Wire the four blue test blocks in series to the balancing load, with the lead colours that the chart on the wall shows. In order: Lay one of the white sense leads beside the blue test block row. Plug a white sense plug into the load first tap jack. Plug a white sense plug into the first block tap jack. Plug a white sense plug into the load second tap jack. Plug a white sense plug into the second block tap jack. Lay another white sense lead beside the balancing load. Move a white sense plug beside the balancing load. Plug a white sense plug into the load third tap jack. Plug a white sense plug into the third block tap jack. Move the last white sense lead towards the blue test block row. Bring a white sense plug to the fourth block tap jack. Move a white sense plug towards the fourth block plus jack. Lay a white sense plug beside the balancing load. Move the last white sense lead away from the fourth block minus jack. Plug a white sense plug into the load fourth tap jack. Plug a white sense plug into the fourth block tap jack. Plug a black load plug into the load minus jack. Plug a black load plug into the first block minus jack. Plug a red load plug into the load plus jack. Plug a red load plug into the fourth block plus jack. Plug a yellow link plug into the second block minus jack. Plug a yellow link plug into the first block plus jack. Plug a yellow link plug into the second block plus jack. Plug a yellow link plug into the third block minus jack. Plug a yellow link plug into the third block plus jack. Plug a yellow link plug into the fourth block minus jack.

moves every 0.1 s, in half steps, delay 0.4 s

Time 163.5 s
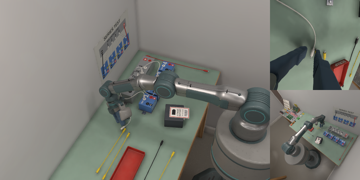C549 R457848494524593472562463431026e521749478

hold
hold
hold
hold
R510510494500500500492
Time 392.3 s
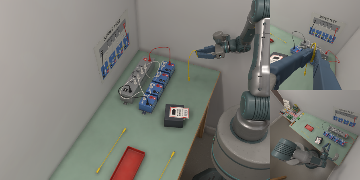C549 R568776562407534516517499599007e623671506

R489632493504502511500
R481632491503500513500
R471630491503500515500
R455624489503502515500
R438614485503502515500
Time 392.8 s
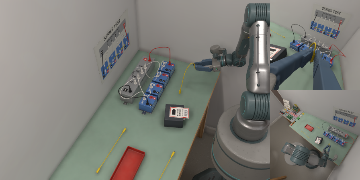C549 R567803562406530516517499599007e625690523

R410580479503500515500
R389538476503500515500
R376488477503502515500
R374452476503502515500
R376436477503502513500
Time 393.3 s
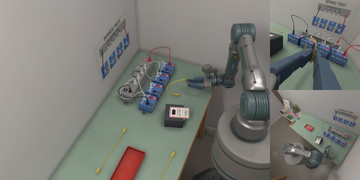C549 R555836560403516516516499599007e620728540

R380444478504500511500
R392464480
R407486484501500504500
R436510491
R460524495
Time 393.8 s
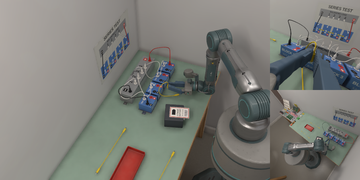C549 R523830554402503517517499599007e592735538

R484518498
R494504499
R501498496
hold
hold
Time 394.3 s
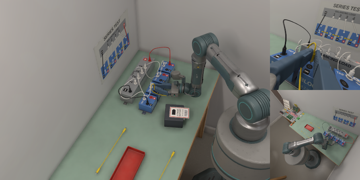C549 R505831552401500517517499599007e573736532

hold
R500504498
R500510498
R500514498
R500512498
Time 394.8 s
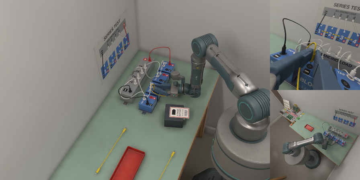C549 R505831552401500517517499599007e572737532

R500508498
hold
hold
R503502497
R502506499
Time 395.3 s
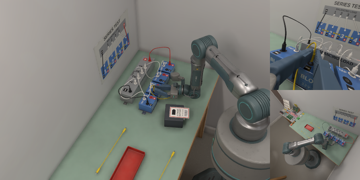C549 R504834552401500517517499599007e572740532

hold
hold
R500500498
R500496498500500498511
hold
R501496496500500500500
